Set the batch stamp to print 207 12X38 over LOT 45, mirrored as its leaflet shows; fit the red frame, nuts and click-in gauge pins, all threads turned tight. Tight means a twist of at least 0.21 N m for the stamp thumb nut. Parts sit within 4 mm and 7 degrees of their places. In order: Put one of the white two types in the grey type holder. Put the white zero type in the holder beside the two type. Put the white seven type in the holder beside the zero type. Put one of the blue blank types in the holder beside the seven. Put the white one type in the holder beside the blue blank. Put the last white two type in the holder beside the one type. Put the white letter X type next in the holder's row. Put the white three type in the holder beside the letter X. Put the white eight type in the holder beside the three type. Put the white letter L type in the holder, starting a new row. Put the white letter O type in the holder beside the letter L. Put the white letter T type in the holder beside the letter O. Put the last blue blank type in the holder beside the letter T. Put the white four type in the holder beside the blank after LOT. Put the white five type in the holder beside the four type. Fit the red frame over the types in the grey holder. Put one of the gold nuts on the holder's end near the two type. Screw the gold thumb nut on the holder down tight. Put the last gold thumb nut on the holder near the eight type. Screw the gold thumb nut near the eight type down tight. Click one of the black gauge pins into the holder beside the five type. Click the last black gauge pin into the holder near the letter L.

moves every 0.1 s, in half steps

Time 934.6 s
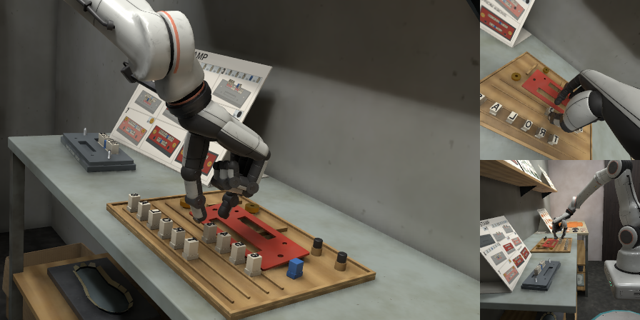C516 R497584456500600500582500557009t529544677i529590678m507558591r486554583l470553577e383478461

hold
R497498503
hold
R497498503
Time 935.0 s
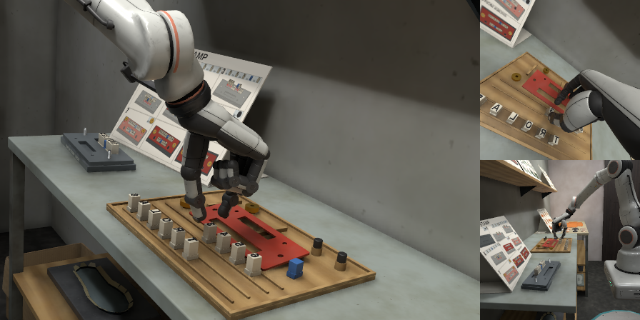C516 R497584456500600500582500557009t529544677i529590678m507558591r486554583l470553577e383478461

hold
hold
hold
R499512499
R499526499
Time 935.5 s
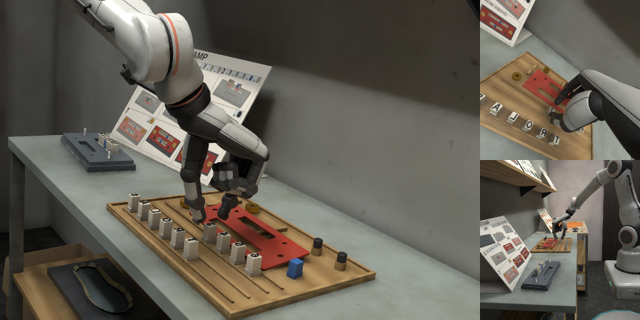C516 R497586456500600500582500558009t529544677i529590678m507558591r486554583l470553577e383478461

R499530499
R497526500
R497514500
hold
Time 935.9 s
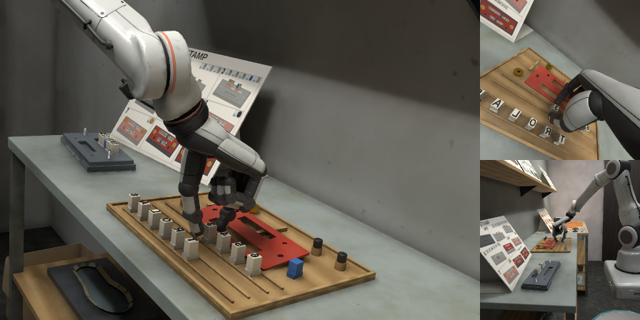C516 R497591456500600500582500557009t529544677i529590678m507558591r486554583l470553577e385479460

R500498500
hold
Rt499505500i500493500
hold
Rt500504500
hold
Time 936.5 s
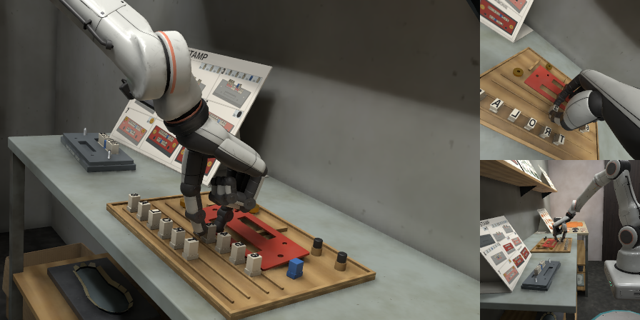C516 R497591456500600500582500557002t529548677i529584679m507558591r486554583l470553577e385479460

Rt500502500i501497499
Rt500504500i501496498
Ri501495498
Rt500505499i500495498
